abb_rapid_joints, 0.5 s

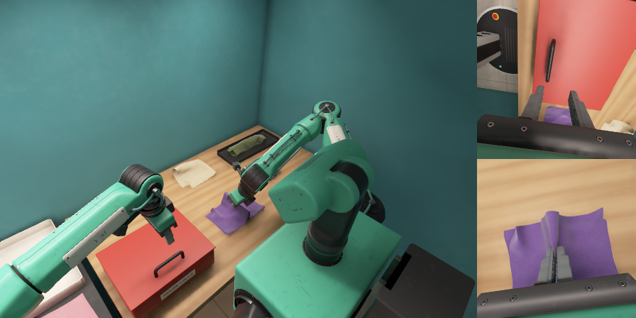R joints 109 43 -113 137 67 -76 99, 467 -157 50, 42 -1 -91, -2 -100 0, 4. L joints 115 53 -87 129 -63 89 -12, 404 173 213, 1 -14 -99, 100 1 1, 39. Torso joints 544. Base. Camera -63 374 841, 56 -56 -61, -69 -72 3
T_ROB_R: MoveAbsJ [108.7,43.1,-112.7,136.9,66.9,-76.2,98.7], vmax, fine, tool0;
T_ROB_R: g_MoveTo 4.4;
T_ROB_L: MoveAbsJ [114.6,52.8,-87.3,128.7,-63.4,89.4,-11.7], vmax, fine, tool0;
T_ROB_L: g_MoveTo 39.4;
Set_torso [544.2];
Set_base [0.0,0.0,0.0];

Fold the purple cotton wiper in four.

T_ROB_R: MoveAbsJ [109.5,43.2,-111.9,136.7,68.4,-76.5,98.1], vmax, fine, tool0;
T_ROB_R: g_MoveTo 4.1;
